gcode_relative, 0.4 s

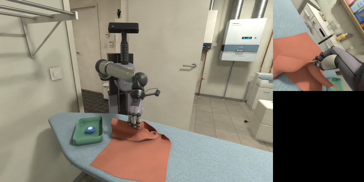R 688 -123 958, 4 -3 -100, 84 -54 5, 0, tips 11 37 103, 19 43 106, 6 42 107, -11 38 102. Camera 1124 -288 1279, -88 33 -33, 34 94 1

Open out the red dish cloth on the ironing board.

G91 G1 X16.0 Y-8.0 Z-8.0 A-0.3 B0.3 C0.4 S0.0
